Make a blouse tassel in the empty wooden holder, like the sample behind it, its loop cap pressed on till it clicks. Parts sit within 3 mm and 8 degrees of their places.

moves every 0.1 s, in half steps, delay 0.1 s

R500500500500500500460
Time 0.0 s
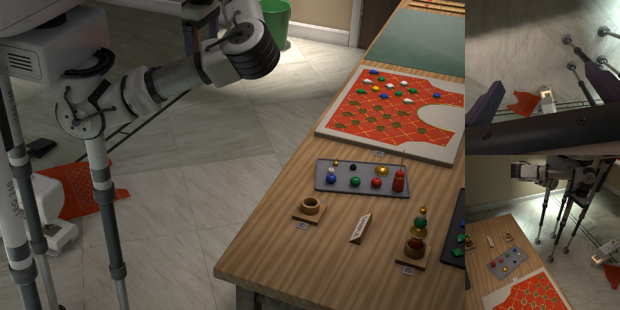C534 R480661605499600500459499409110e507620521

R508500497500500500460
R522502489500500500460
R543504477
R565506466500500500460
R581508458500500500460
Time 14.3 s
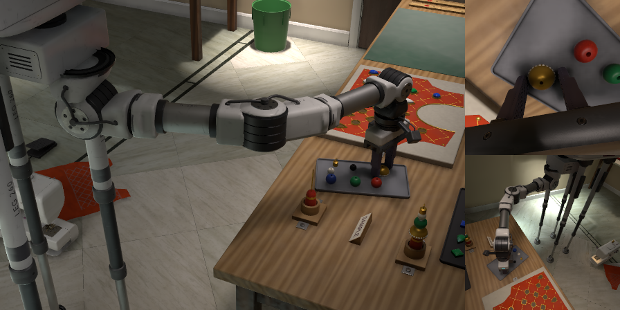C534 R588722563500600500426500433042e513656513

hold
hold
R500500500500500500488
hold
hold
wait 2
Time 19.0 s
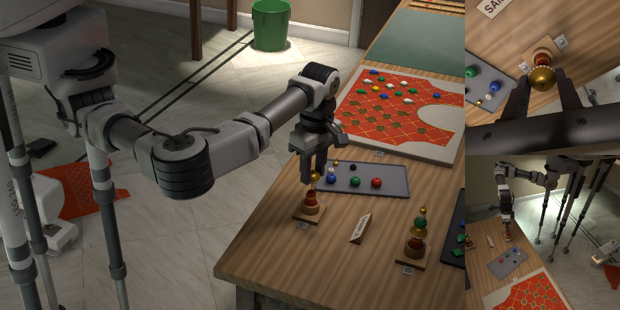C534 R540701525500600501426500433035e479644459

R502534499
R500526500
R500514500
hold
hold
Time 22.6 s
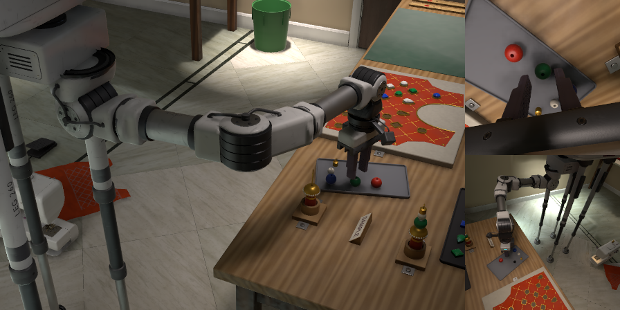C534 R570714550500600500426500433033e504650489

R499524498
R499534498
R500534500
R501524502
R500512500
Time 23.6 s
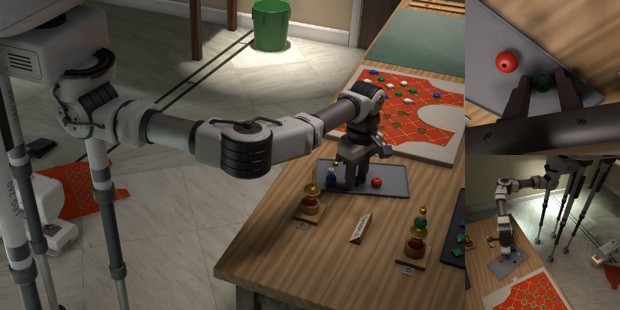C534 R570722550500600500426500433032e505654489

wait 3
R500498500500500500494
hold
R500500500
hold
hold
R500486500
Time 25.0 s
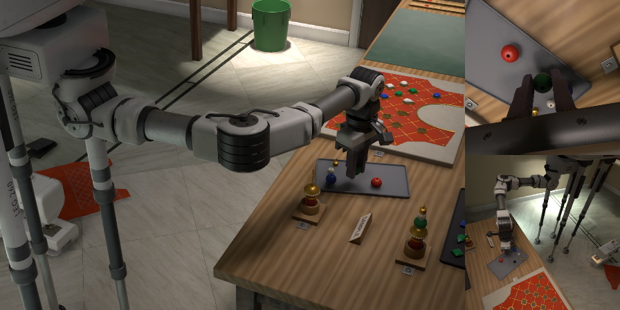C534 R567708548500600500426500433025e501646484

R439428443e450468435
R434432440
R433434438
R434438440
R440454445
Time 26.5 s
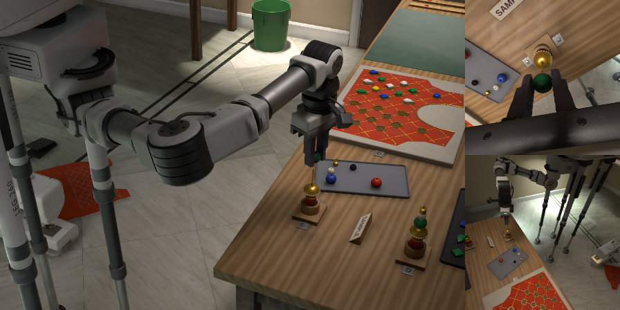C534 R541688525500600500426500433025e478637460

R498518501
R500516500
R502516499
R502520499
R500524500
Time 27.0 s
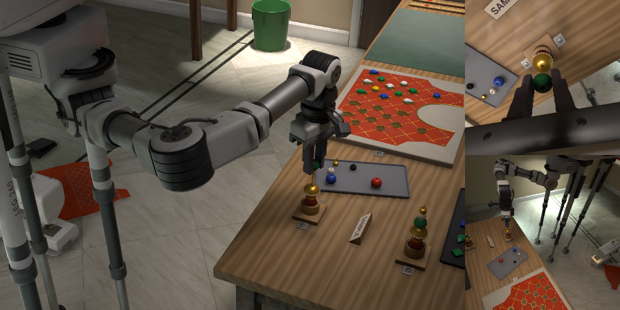C534 R540693525500600500426500433025e479640460

R500530500
R500536500
R500534500
R500526500
R500514500
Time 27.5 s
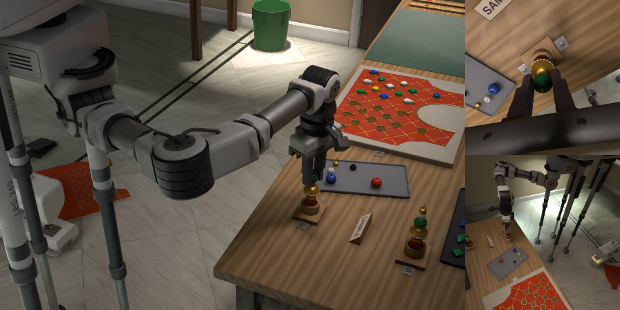C534 R540701525500600500426500433025e479644459

hold
R500500500
hold
R500500500500500500510
R500500500500500500509
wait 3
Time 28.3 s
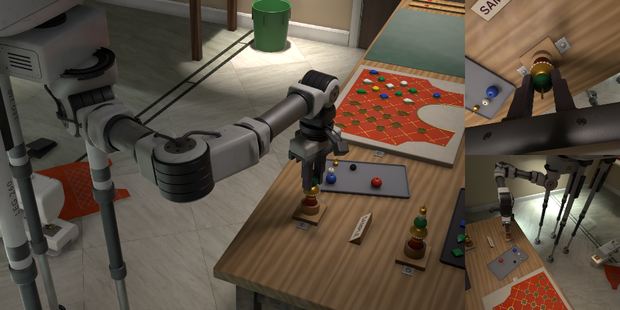C534 R540703525500600500426500433034e479644459

hold
R500498500
R500486500
R500468500
R501442502
R503422508500500500491
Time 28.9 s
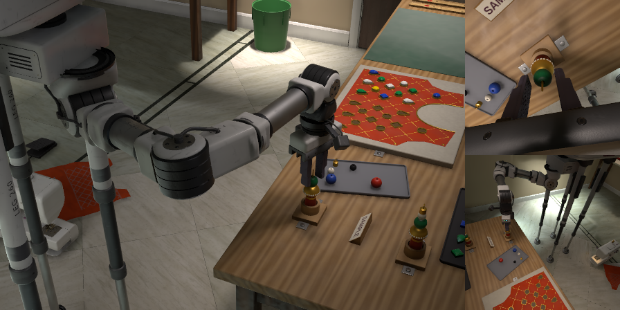C534 R541696525500600500426500433034e479641460

R510420530
R521436554
R533482576
R537530585
R538558587
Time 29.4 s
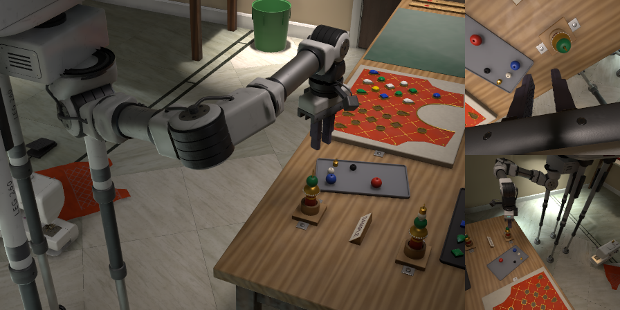C534 R547686540500600500426500433025e490635472

R537564585
R533568580
R532574571
R524576552
R515570533
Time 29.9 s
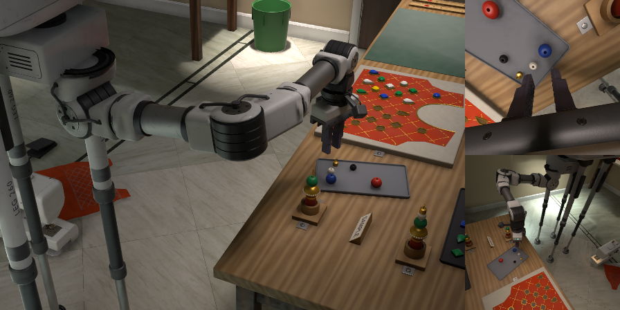C534 R556705560499600500426499433025e503644487

R508552517
R503534508
R501516502
hold
hold
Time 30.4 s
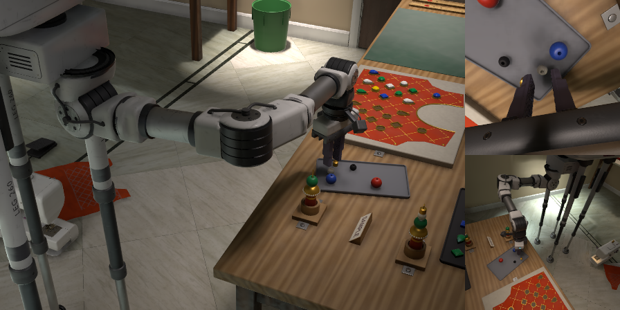C534 R557714562500600500426500433025e505648489

hold
R500510500
R500522500
R500532500
R500536500
R500530500
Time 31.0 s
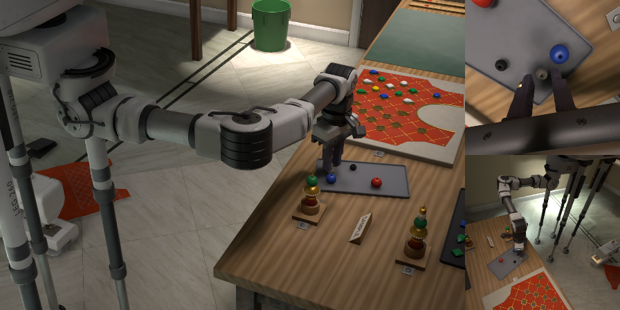C534 R557719562500600500426500433025e505651489

R500520500
hold
R500502500
R500502500500500500487
hold
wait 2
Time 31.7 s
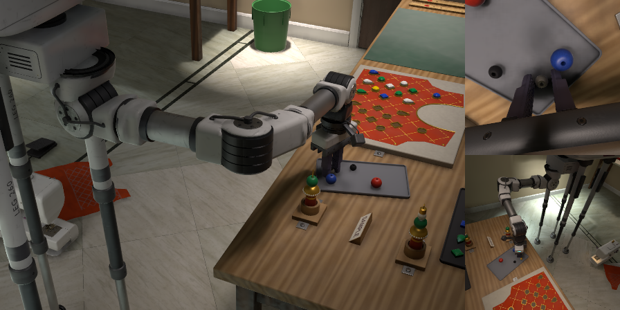C534 R557722562500600500426500433024e505652490

hold
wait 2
R501502502500500500494
hold
hold
R500502500
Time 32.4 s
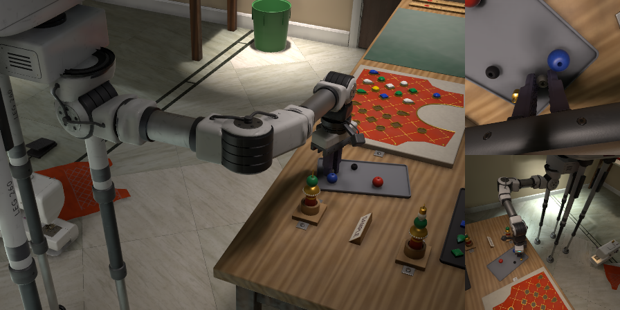C534 R557722562500600500426500433016e505652490

R500500500
R500490500
R499476498
R498452494
R494436489
R485426471
R478424451
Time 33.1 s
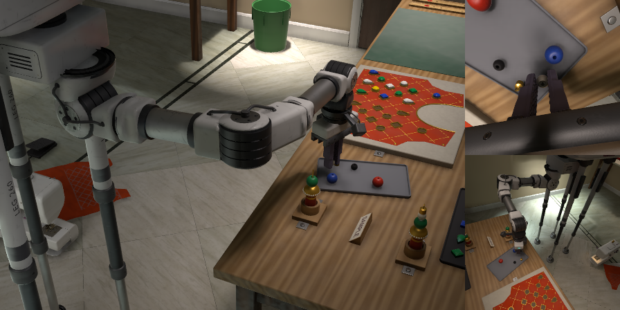C534 R556711560500600500426500433016e503645486

R473430435
R468438429e455478441
R467442427e451480442
R467442427
R469444426
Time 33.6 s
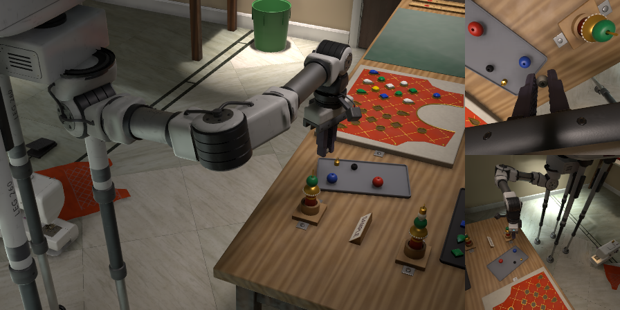C534 R548693542500600500426501433016e490638471

R468448429
R472466436
R477488447
R486508468
R496516488
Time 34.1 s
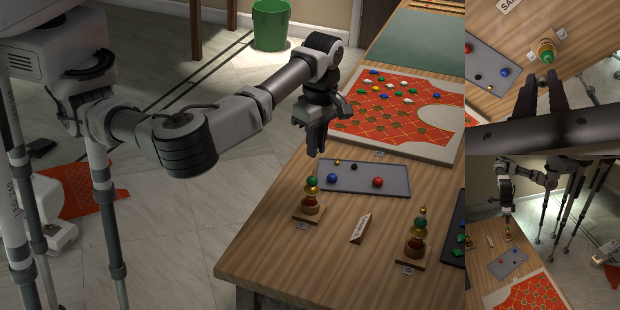C534 R540684526500600500426500433016e478635461

R500514497
hold
hold
hold
R501514502
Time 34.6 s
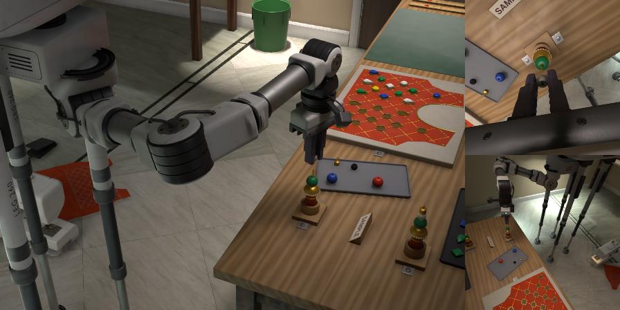C534 R540686525500600500426500433016e478636461

R503528500
R502528499
R502518499
R500514500
R500516500
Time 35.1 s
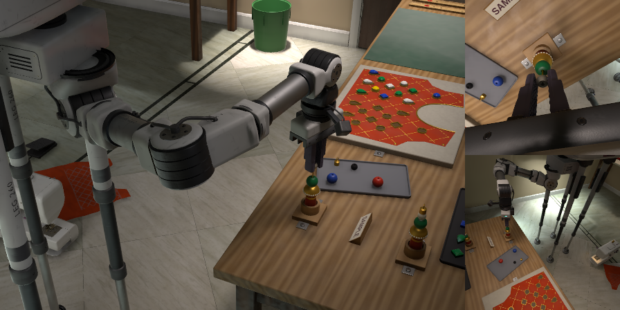C534 R540692525500600500426500433016e478639460

R500518500
R500518500
R500518500
R500518500
R500512500
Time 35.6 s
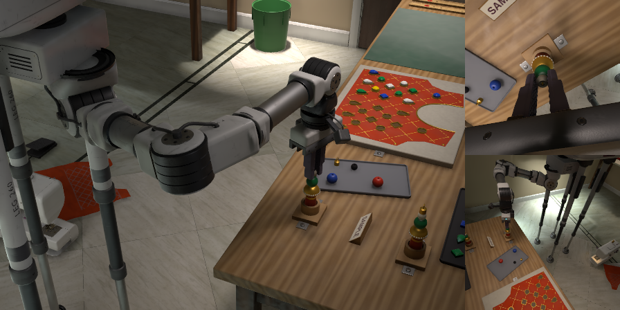C534 R540697525500600500426500433016e479641460

hold
hold
R500502500500500500510
R500502500500500500508
hold
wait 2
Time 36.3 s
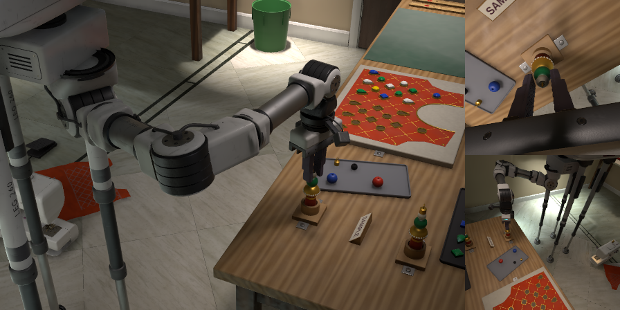C534 R540698525500600500426500433024e479641460

hold
R500492500
R500478500
R501456502500502500500
R502432506500504500500
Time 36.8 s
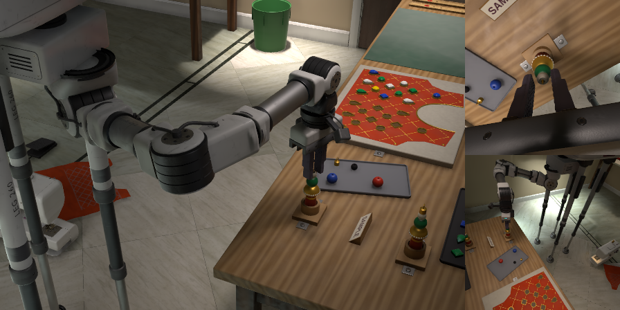C534 R540693525500600500425500433024e479639460

R511422524500510500497
R520428550500520500500
R530458573500528500500
R537502585500534500500
R540536585502536499500
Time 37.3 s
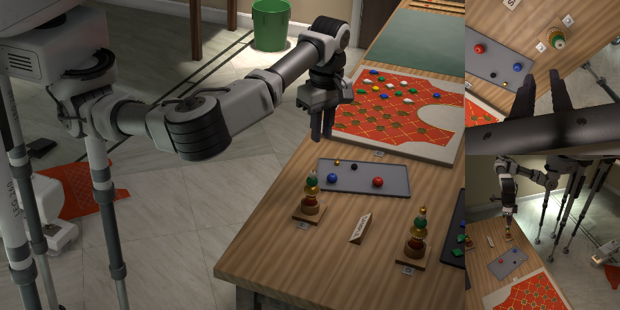C534 R547680539500600500413500450021e488630472

R538552579502536499500
R535558579502536499500
R536562581502536499500
R535566579502532499500
R534570575499526498500
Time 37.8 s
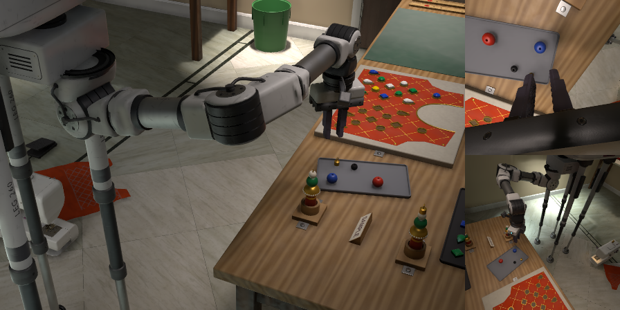C534 R557695561499600500402499481021e502636490

R529572561499518498500
R520572543
R511562524
R506544511502500499500
R501524504
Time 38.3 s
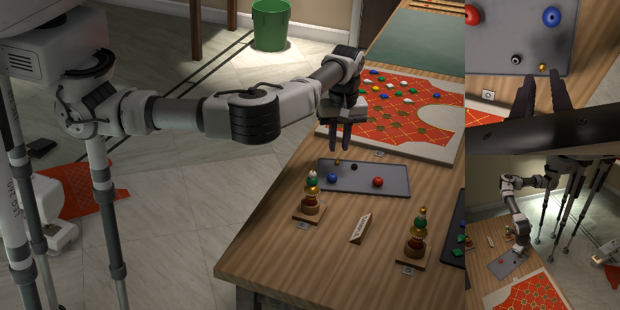C534 R561712571500600500401500489021e509644500

R500510500
hold
hold
hold
R501508502500506500500
R501518502500510500500
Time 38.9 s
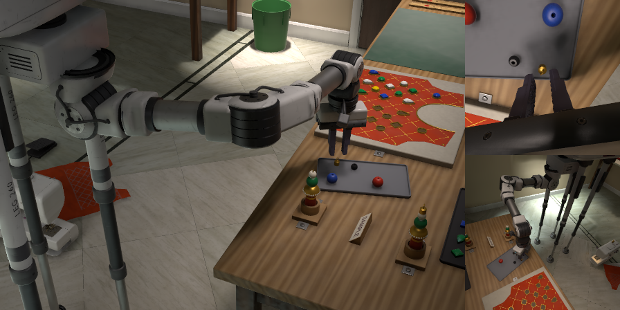C534 R561714572500600500401500490021e509645500

R501530502500510500500
R502536499500510500500
R500530500
R500518500
R500508500
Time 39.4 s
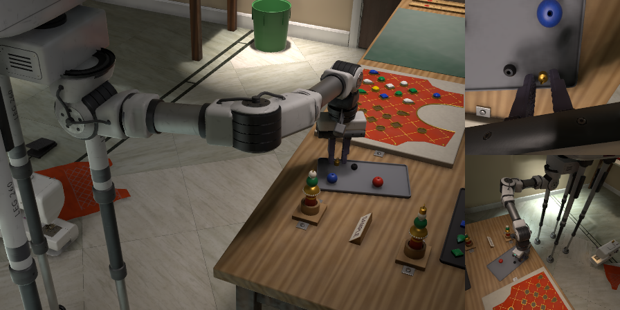C534 R562721572500600500400500497021e509649500

hold
hold
R500500500500500500480
hold
hold
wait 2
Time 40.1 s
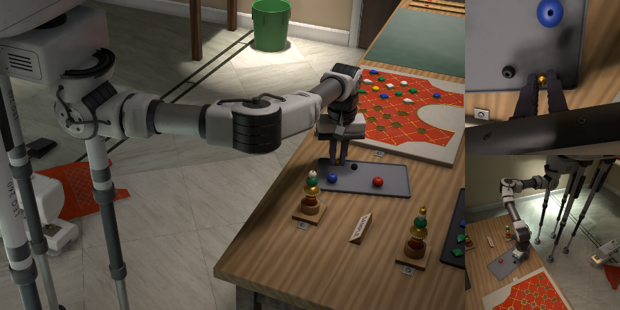C534 R562722572500600500400500497012e509649500

hold
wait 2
R500486500
R499468498
R496444491500498500500
R490426477500496500500
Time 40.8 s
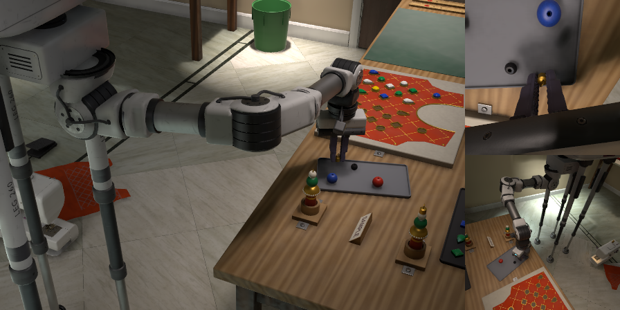C534 R561715571500600500400500497012e509645499

R479422453500490500500
R470430430500486500500
R463440415498482501500
R461446412500478503500
R462448411500478503500
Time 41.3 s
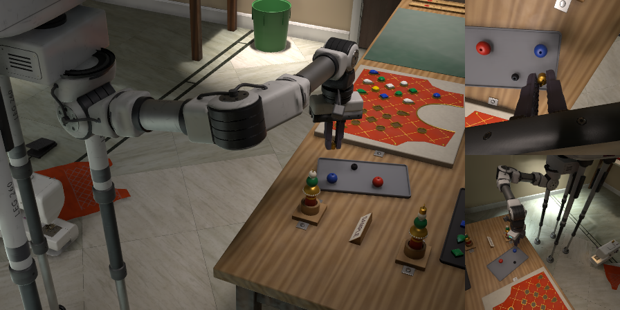C534 R553697553500600500402500483012e498635482

R461448409498480501500
R461448409498482501500
R462452413500486500500
R465468421500492500500
R472488433500496503500
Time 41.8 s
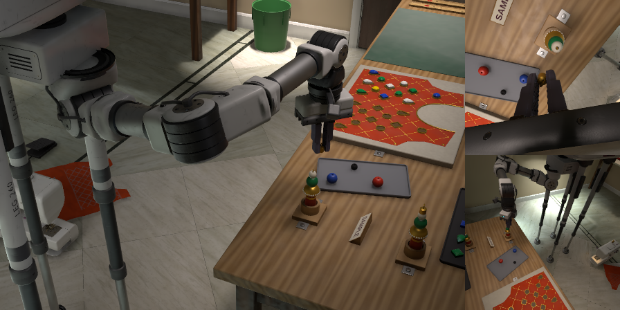C534 R543684529501600500405501469012e480630464

R483508458
R494520482
R499516496
hold
hold
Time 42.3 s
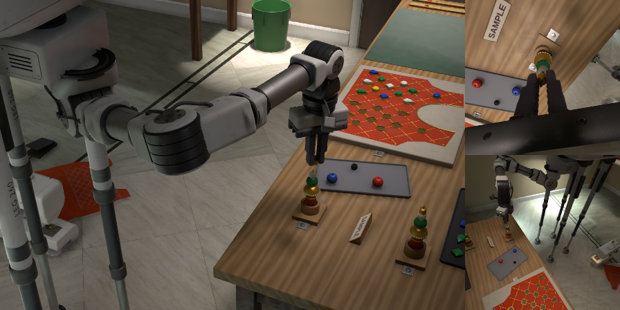C534 R541687524500600500405500468012e477632461

hold
R498506504
R498510507
R499514508
R499514506
R500514503
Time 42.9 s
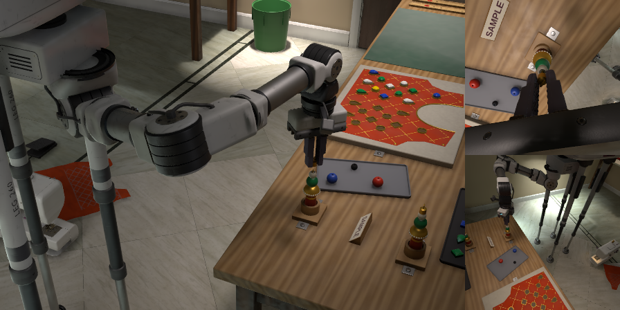C534 R540689525500600500405500468012e477633461

R500512500
R500512500
R500512500
R500510500
R500508500
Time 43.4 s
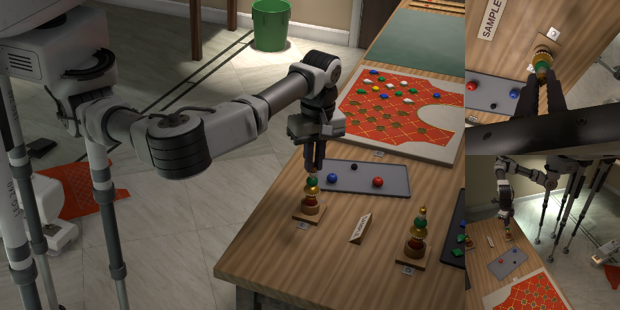C534 R540693525500600500405500468012e478634461

R500506500
hold
hold
R500502500500500500510
R500502500500500500509
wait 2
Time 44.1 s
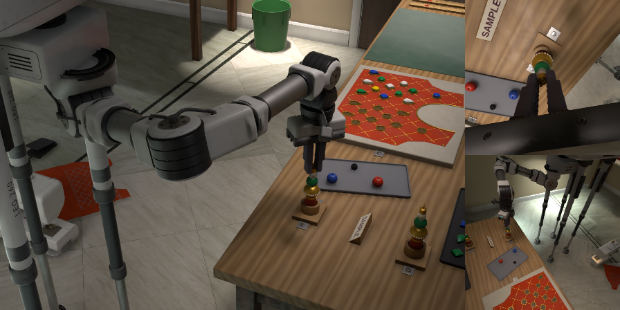C534 R540693525500600500405500468022e478635461

R500492500
R500480500
R500474500
R500474500
R503480500
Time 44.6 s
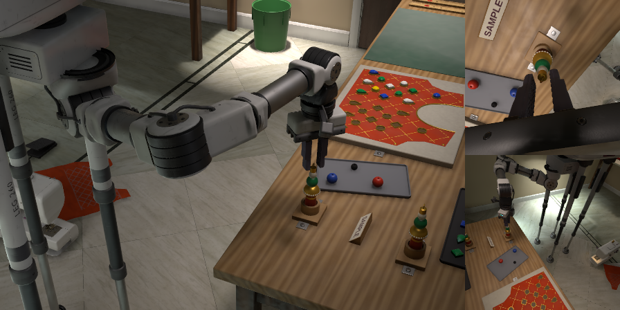C534 R540689525500600500405500468021e477632461

R504490502
R504498502
hold
hold
R500500500500500500479
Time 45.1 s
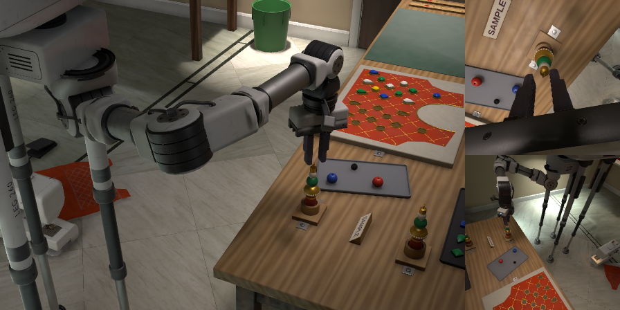C534 R541687525500600500405500468021e478632462

hold
hold
hold
hold
hold
hold
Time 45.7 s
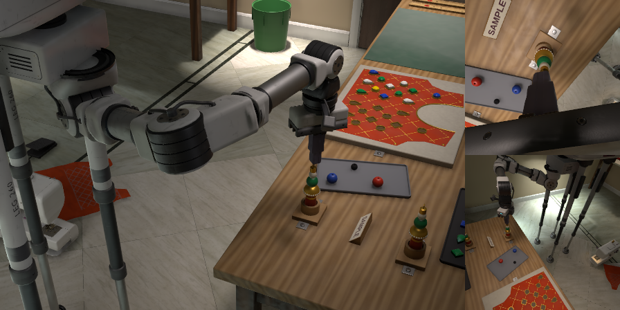C534 R541687525500600500405500468000e478632462

R500504500
R500510500
R500514500
R500514500
R500520500
R500524500
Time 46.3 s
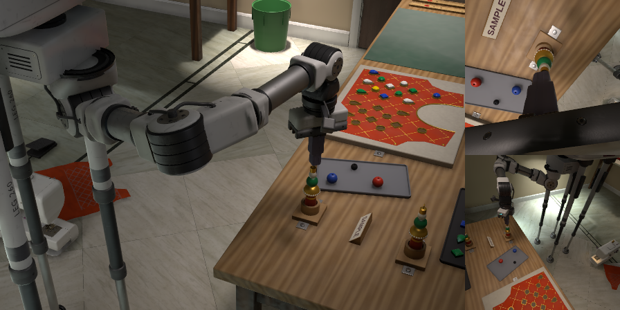C534 R541689526500600500405500468000e478633462

R499528498
R500530497
R500532497
hold
hold
R499520498
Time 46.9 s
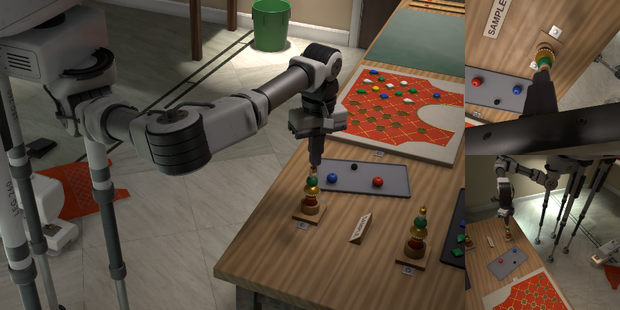C534 R541689526501600500405501468000e478633462

R499506498500500503540
R499480498500500500540
R497450500500500500540
R491422502500500500540
R485414504500500500540
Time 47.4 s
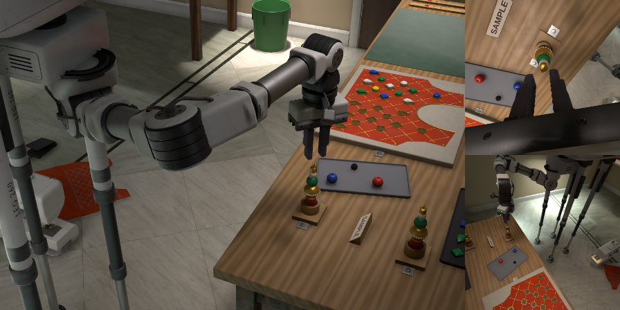C534 R540679526500600500405500468035e477628462

R480426503500500500540
R475444504500500500531
R477464503
R486478501
R493490500
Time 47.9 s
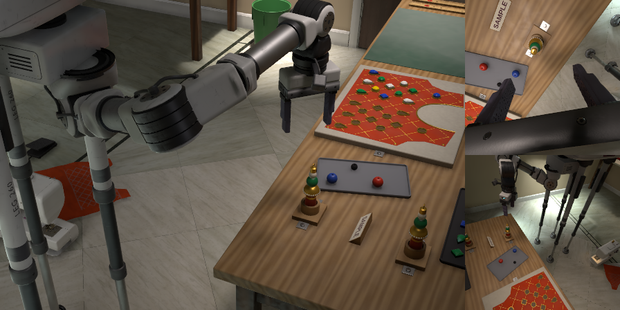C534 R535665526501600500405501468081e473621463

hold
hold
hold
hold
hold
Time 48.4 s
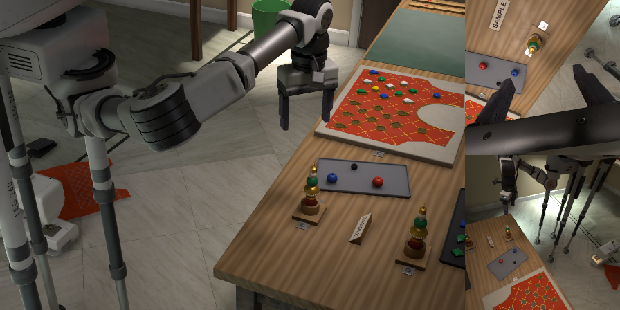C534 R535665526500600500405500468081e473621463

hold
hold
hold
hold
hold
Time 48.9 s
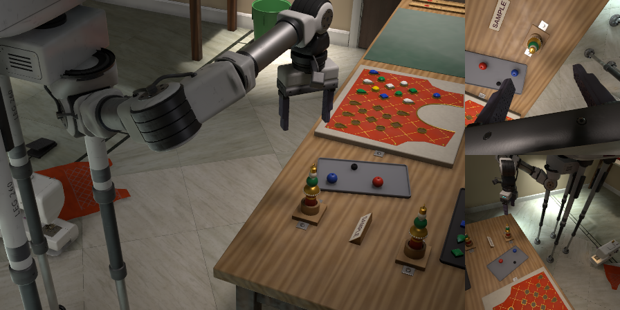C534 R535665526500600500405500468081e473621463

done
